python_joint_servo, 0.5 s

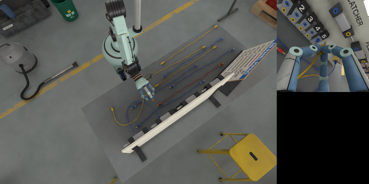R joints 17 10 133 -27 -44 83, 545 -88 1056, 94 4 -34, 17 -92 36, 5, tips 0 -11 145, 6 3 143, -10 9 146. Torso joints 243. Base. Camera 844 -285 2083, -35 13 -93, 54 84 -8
arm.servo_j([0.288, 0.175, 2.314, -0.465, -0.776, 1.453])
arm.gripper.move(0.005)
arm.move_thumb(0.000, -0.011, 0.145)
arm.move_index(0.006, 0.003, 0.143)
arm.move_middle(-0.010, 0.009, 0.146)
torso.move(0.243)
base.move(0.000, 0.000, 0.000)

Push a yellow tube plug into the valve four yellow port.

arm.servo_j([0.208, 0.407, 2.094, -0.550, -0.559, 1.530])
arm.gripper.move(0.000)
arm.move_thumb(0.000, -0.003, 0.141)
arm.move_index(0.004, 0.002, 0.142)
arm.move_middle(-0.003, -0.001, 0.141)
